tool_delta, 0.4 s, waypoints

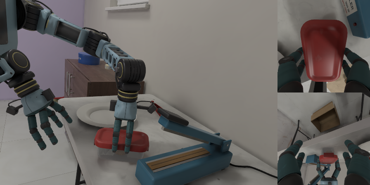R -206 311 504, 55 83 1, -2 0 100, 105, tips 19 -61 131, 19 61 131, -19 61 132, -19 -61 131. L -8 324 530, 0 100 0, 1 0 -100, 93, tips 19 54 132, 19 -55 132, -19 -55 132, -19 55 132. Camera 387, 4 30 95, 99 -14 0

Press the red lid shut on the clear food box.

R500500500500500500501t500499500i500500500m500500500r500500500 L500500501500500500513t500509500i500491500m500491500r500508500
